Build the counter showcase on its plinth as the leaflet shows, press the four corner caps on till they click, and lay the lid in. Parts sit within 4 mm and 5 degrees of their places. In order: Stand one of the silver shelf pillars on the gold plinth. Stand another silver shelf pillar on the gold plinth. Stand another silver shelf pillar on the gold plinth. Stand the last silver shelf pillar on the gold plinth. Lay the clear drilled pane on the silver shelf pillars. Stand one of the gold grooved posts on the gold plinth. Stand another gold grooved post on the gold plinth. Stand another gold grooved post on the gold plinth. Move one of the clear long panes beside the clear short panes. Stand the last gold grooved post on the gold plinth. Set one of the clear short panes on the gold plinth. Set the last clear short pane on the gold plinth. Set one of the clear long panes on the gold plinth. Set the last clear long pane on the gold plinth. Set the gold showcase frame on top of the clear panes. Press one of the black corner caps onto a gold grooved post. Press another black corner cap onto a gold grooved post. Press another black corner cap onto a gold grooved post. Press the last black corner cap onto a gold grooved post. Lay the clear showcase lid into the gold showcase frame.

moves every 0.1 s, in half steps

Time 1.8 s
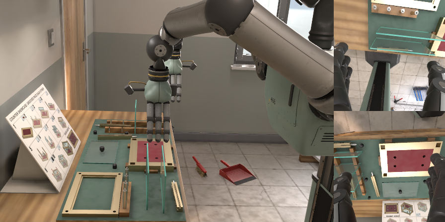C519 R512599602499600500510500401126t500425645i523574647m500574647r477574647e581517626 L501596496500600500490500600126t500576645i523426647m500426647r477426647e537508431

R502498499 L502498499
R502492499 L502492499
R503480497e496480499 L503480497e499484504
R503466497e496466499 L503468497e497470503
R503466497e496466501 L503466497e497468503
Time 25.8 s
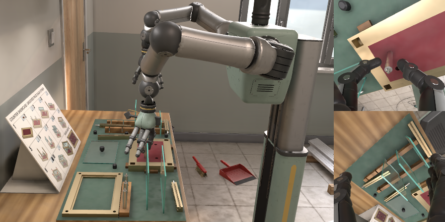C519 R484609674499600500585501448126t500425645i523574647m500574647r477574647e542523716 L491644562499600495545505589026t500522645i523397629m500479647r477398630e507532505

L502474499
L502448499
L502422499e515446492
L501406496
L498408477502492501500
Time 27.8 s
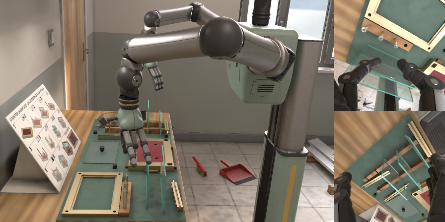C519 R484609674499600500585501448126t500425645i523574647m500574647r477574647e542523716 L480620497501600500452500588026t500522645i523397629m500479647r477398630e539525458

L495552461500484500500
L501554482500492500500
L501542496
L502528501
L502514501
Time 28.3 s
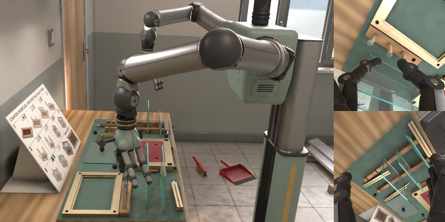C519 R483609674499600500585501448126t500425645i523574647m500574647r477574647e542523716 L479632491501600501445500584026t500522645i523397629m500479647r477398630e538531457

hold
hold
L504516501
L504534501
L502542499
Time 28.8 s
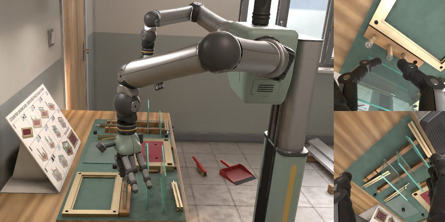C519 R484609674499600500585501448126t500425645i523574647m500574647r477574647e542523716 L480637491501600501445500584026t500522645i523397629m500479647r477398630e537533457

L501540498
L502532501
L504520499
L502510499
hold
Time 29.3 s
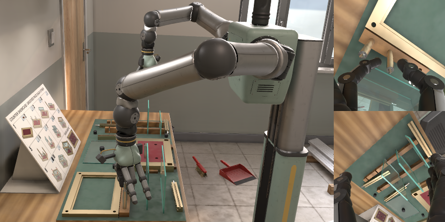C519 R484609674499600500585501448126t500425645i523574647m500574647r477574647e542523716 L479645491500600501445500584026t500522645i523397629m500479647r477398630e536537458

hold
Lt500498500m500502500
Lt500495500m500505500
hold
Lt500495500m500505500
Lt500495500m500505500
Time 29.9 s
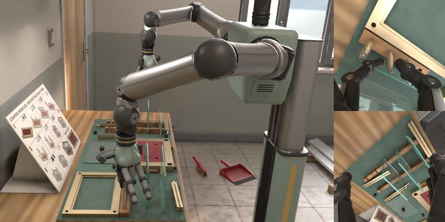C519 R484609674499600500585501448126t500425645i523574647m500574647r477574647e542523716 L479645491500600501445500584016t500517645i523397629m500484647r477398630e536537458

Lt500495500m500505500
Lt500495500m500505500
Lt500495500m500505500
Lt500497499i500501501m500506498
Lt500491496i500504504m500515493r500503502
Lt500485492i500506505m500524487r500506505
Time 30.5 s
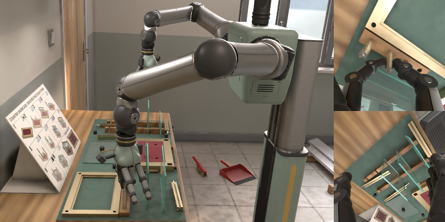C519 R484609674499600500585501448126t500425645i523574647m500574647r477574647e542523716 L480645491500600501445500584007t500513645i523399631m500488647r477400631e536537458

Lt500484492i500506505m500524487r500506505
Lt500483492i500506505m500525487r500506505
Lt500484493i500506505r500506505
Li500507505r500507505
Lr500507504
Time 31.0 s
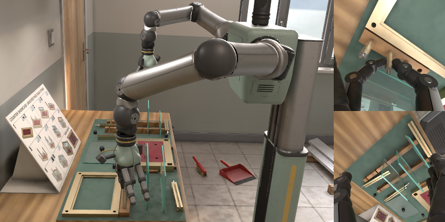C519 R484609674499600500585501448126t500425645i523574647m500574647r477574647e542523716 L480645491500600501445500584006t500512644i523409638m500489646r477409638e536537458

hold
L502494501i500504502r500505503
L502470501i500505503r500507504
L504442501
L504418501501498498500i500505503
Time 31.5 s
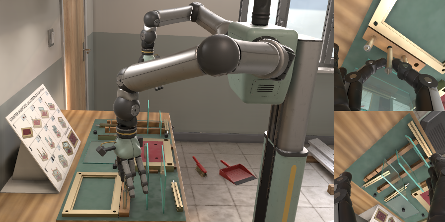C519 R483609674499600500585501448126t500425645i523574647m500574647r477574647e542523716 L480636491500600501445500584006t500512645i523415642m500489646r477418644e537534457

L504402501
L502392501501496496500i500502501r500502501
L504394507503496497500e507448510
L511410532504494495500e500440521
L522428561504492493500i500501500r500501500e494438529
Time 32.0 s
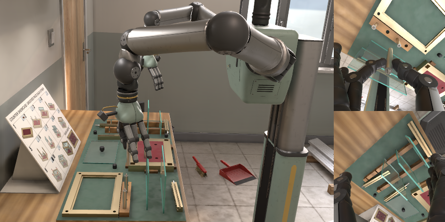C519 R484609674499600501585501448126t500425645i523574647m500574647r477574647e542523716 L481610496504600503441500581006t500512645i523418643m500489646r477420645e541521458

L527456585504492493500e482456532
L530484598504492493500e472480531
L531498601506492493500i500503501r500502501e468496530
L531500601506492493500e466498532
L531498601506492493500e463500535
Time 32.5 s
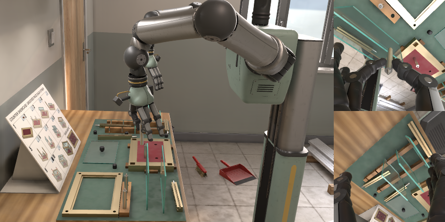C519 R483609674499600500585501448126t500425645i523574647m500574647r477574647e542523716 L489606523509599508435500576006t500512645i523421644m500489646r477422645e535515466

L533498601506492495500e464500537
L534498599506492495500e464502539
L533500601508494494500e459506547
L531508601508492494500e459508547
L530522592506492493500
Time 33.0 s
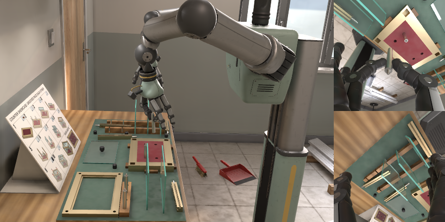C519 R484609674499600500585501448126t500425645i523574647m500574647r477574647e542523716 L498608551513598513429500571006t500512645i523421645m500489646r477423646e525515478

L522550569506494495500
L513576541506494495500e463564519
L508586517505494497500e473568507
L504580501504496499500e484552504
L503566497e489542503
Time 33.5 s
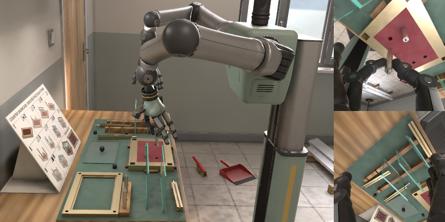C519 R483609674499600500585501448126t500425645i523574647m500574647r477574647e542523716 L500628560516597517426500568006t500512644i523421645m500489646r477423646e516529484

L503550497502498501500
L502534499502498501500
L502522499
L501510498
L501502496
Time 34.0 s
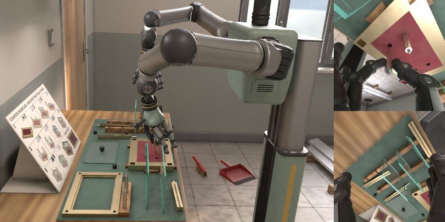C519 R484609674499600500585501448126t500425645i523574647m500574647r477574647e542523716 L500635560516597518426500567006t500512644i523421645m500489646r477423646e515535484

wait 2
L502498499
hold
L502500499501500498500
L502504501499500498500
L500508500497500497500
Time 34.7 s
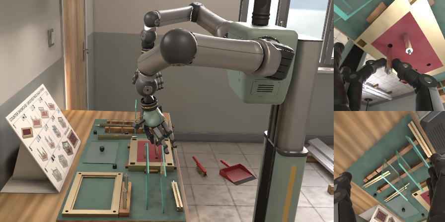C519 R484609674499600500585501448126t500425645i523574647m500574647r477574647e542523716 L500636560517597518426501567006t500512644i523421645m500489646r477423646e514535484

L502508501497500497500
L502508501497502497500
L502508501
L502506501499500498500
L502506499
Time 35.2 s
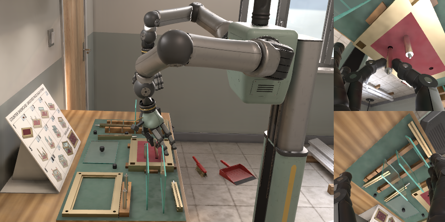C519 R484609674499600500585501448126t500425645i523574647m500574647r477574647e542523716 L500638561520597515426504567006t500512644i523421645m500489646r477423646e513536487

L501506496
L497502495
L501500496497500503500
L506498502491500510500
L510498507485500514500
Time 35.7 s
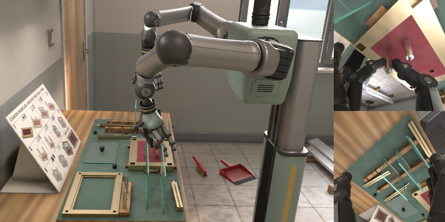C519 R483609674499600500585501448126t500425645i523574647m500574647r477574647e542523716 L500639560517598512426505567006t500512644i523421645m500489646r477423646e512536489

L510498509483500516500
L510498509483500514500
L512500508483500514500
L510502507488500511500
L507504504
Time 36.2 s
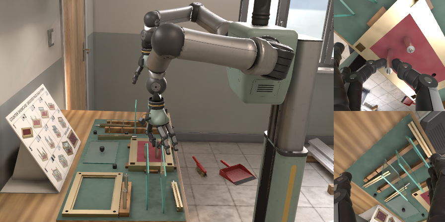C519 R484609674499600500585501448126t500425645i523574647m500574647r477574647e542523716 L502640563504600498426505567006t500512644i523421645m500489646r477423646e508533500

L504506499
L502508499
L502510499
L504508499
L504508499
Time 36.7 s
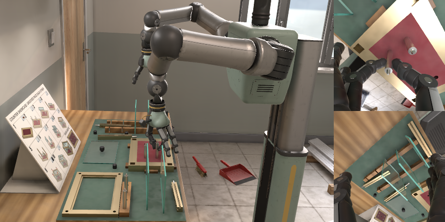C519 R483609674499600500585501448126t500425645i523574647m500574647r477574647e542523716 L502642563504600497425505567006t500512644i523421645m500489646r477423646e508534501

L502508499
L501506498
L502506499
L502506499
hold
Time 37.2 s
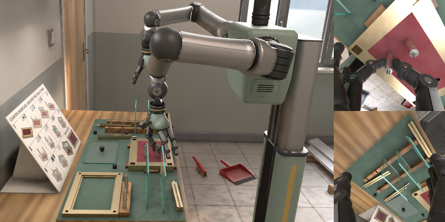C519 R484609674499600500585501448126t500425645i523574647m500574647r477574647e542523716 L502644563504600497426505567006t500512644i523421645m500489646r477423646e507536501

hold
L502498499
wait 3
Lt500486493i500501501m500523488
Lt500494498i500501500m500511496
L501500498t500501500i500500499m500500501
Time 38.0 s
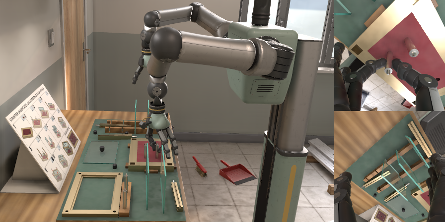C519 R484609674499600500585501448126t500425645i523574647m500574647r477574647e542523716 L502644563504600497426505567006t500512645i523422645m500489646r477423646e507536501

Li500499500m500499500
Lt500501500i500499500
Lm500500499
Lt500502499m500499499
Lt500506500i500496498m500495500r500495498
Lt500509500i500486492m500492500r500486492
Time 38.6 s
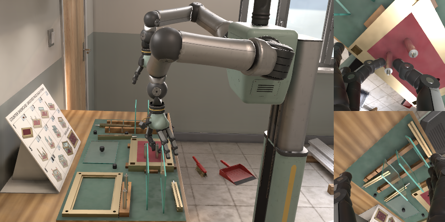C519 R484609674499600500585501448126t500425645i523574647m500574647r477574647e542523716 L502644563504600497426505567013t500516644i523421645m500485646r477422645e507536501

Lt500507500m500494500r500484491
Lt500504500i500487491r500486492
Li500488491r500487491
Lr500491493
Lr500496496
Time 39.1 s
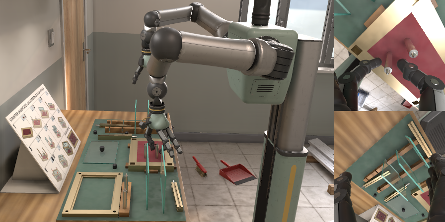C519 R484609674499600500585501448126t500425645i523574647m500574647r477574647e542523716 L502644563504600497426505567025t500522645i523401632m500479646r477401633e507536501

Li500496497r500496497
Lr500497497
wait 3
Lr500496496
L503498497
Lr500497497
hold
hold
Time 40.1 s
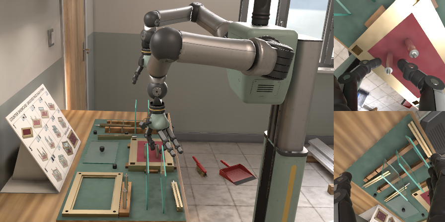C519 R484609674499600500585501448126t500425645i523574647m500574647r477574647e542523716 L502644563504600497426505567025t500522645i523397629m500479646r477401632e507536501

L502474499r500497498
L502444499500502500500
L502418501500506500500r500496497
L501402496500514500500r500498498
L491408472502522501500
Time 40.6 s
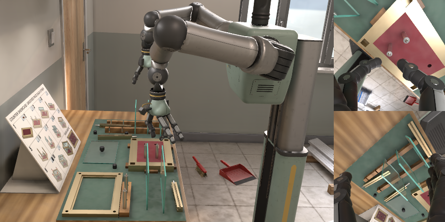C519 R484609674499600500585501448126t500425645i523574647m500574647r477574647e542523716 L502628563504600497429504570025t500522645i523397629m500479646r477397629e510526498

L481428444502528501500
L472460417502530501500r500498498e539470436
L466488403502528501500e538488432
L463500398500526500500e538498434
L464500396499526502500
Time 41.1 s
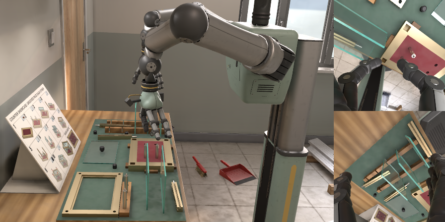C519 R483609674499600500585501448126t500425645i523574647m500574647r477574647e542523716 L493618541502600498450503587025t500522645i523397629m500479646r477400631e521519480

L465500398501526502500
L465498398502526501500
L464500396500526500500
L463504398499528502500e531504465
L469520412501528502500e519510476
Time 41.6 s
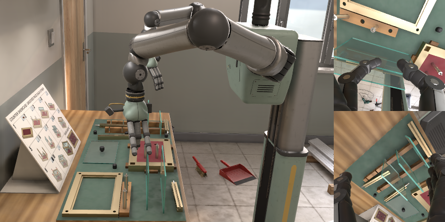C519 R484609674499600500585501448126t500425645i523574647m500574647r477574647e542523716 L483619513501600499473501596025t500522645i523397629m500479646r477400631e532520466

L476538431501528502500e509518482
L486552456499524502500
L494554477499518502500
L500544494500512500500
L502528499499506502500e492526500
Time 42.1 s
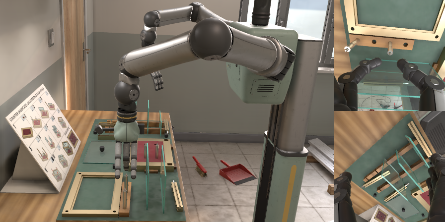C519 R483609674499600500585501448126t500425645i523574647m500574647r477574647e542523716 L479631502501600500493500600025t500522645i523397629m500479646r477400631e533526463

L504514501499504502500e496518499
hold
L502498501
hold
hold
hold
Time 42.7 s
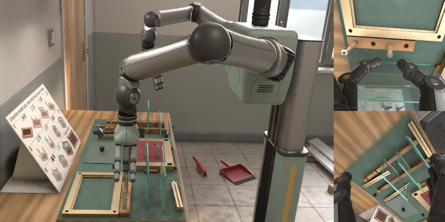C519 R484609674499600500585501448126t500425645i523574647m500574647r477574647e542523716 L479633503500600500495500600025t500522645i523397629m500479646r477400631e532528463

hold
L502498501
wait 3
L502516499
L502534499e489526503
L502542499e490540499
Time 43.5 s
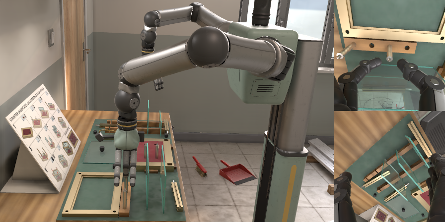C519 R484609674499600500585501448126t500425645i523574647m500574647r477574647e542523716 L479638503501600500495500600025t500522645i523397629m500479646r477400631e531531463

L501540498
L502532499
L502520501
hold
L502502501
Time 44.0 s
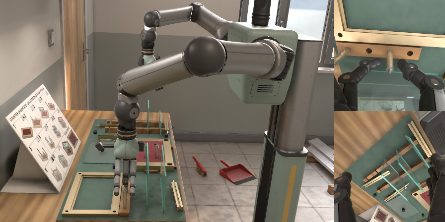C519 R484609674499600500585501448126t500425645i523574647m500574647r477574647e542523716 L479645503501600500495500600025t500522645i523397629m500479646r477400631e530536463

Lt500499500m500501500r500498498
Lt500495500m500505500
L502498499
Lm500505500
Lt500495500m500505500
Lm500505500
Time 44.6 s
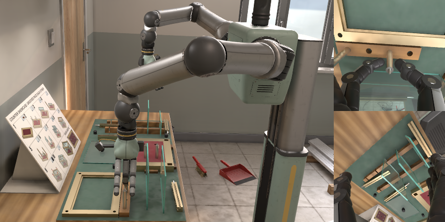C519 R484609674499600500585501448126t500425645i523574647m500574647r477574647e542523716 L479645503500600500495500600015t500517645i523397629m500485646r477400632e530536463

Lt500496500m500505500
Lt500495500m500505500
Lt500498499m500504498
Lt500492497i500503502m500514494r500500499
Lt500486493i500506505m500522488r500503502
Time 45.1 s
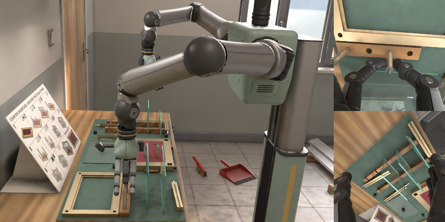C519 R484609674499600500585501448126t500425645i523574647m500574647r477574647e542523716 L479645503500600500495500600008t500514645i523399631m500489646r477402633e530536463

Lt500484492i500506505m500524487r500506504
Lt500483492i500506505r500505504
Lt500484493i500506505m500524488r500503502
Li500507505r500501501
Li500507505r500501501
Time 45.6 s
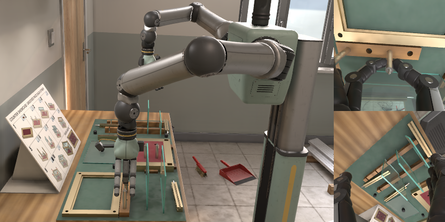C519 R484609674499600500585501448126t500425645i523574647m500574647r477574647e542523716 L479645503500600500495500600006t500513644i523408638m500489646r477410639e530536463

Lr500502501
L502494499i500505503r500502501
L502472499
L502446501500498500500
L502422501501494498500i500503501
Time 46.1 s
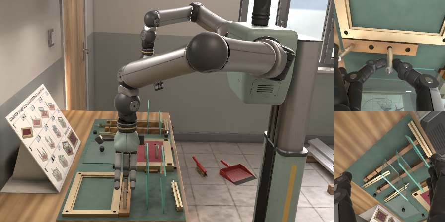C519 R483609674499600500585501448126t500425645i523574647m500574647r477574647e542523716 L479637503501600500493500600006t500513644i523414642m500489646r477416643e532534462

L503406503501492496500
L505412524502488494500i500503502
L508430550500486492500i500505502e480460532
L509460578500486492500e465460550
L509486596502486492500i500502501e456474558
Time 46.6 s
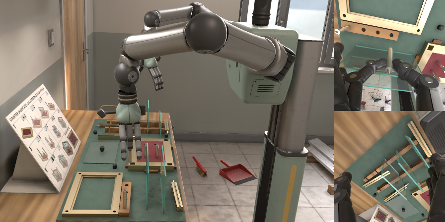C519 R484609674499600500585501448126t500425645i523574647m500574647r477574647e542523716 L480619516506600501481500598006t500513644i523421645m500489646r477416643e530523467

L511498605502488492500i500502501
L510498603502488494500
L510500601504488495500
L512498601504488495500
L512498601504488495500
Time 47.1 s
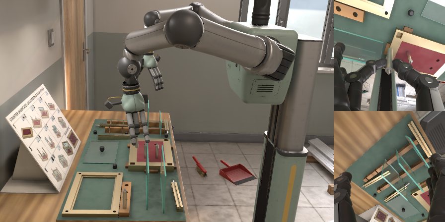C519 R484609674499600500585501448126t500425645i523574647m500574647r477574647e542523716 L483619544511599504470500595006t500513644i523422645m500489646r477416643e518523483

L510498601503488497500
L510500601502488494500e466506575
L510498603502488494500
L510498601504488495500
L511500599504488495500
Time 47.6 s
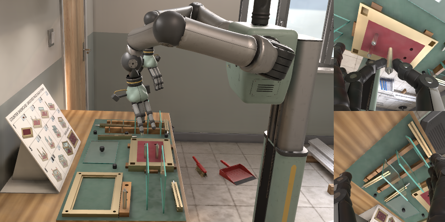C519 R483609674499600500585501448126t500425645i523574647m500574647r477574647e542523716 L485619573516598507459500591006t500513644i523422645m500489646r477416643e509525503

L509508596504488495500
L509518590503488497500
L510536567504486495500
L507552542504486495500
L501554517503490497500
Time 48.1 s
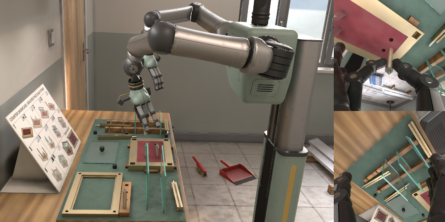C519 R484609674499600500585501448126t500425645i523574647m500574647r477574647e542523716 L486629592520597512448501586006t500513644i523422645m500489646r477416643e504534520

L503546505502494499500
L503534497502494499500
L503520497
L502510499
hold
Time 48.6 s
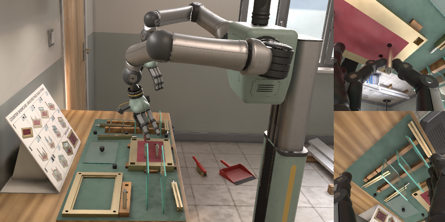C519 R484609674499600500585501448126t500425645i523574647m500574647r477574647e542523716 L486635593521597513446500584006t500513644i523422645m500489646r477416643e504540520

hold
hold
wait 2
L504496495
hold
hold
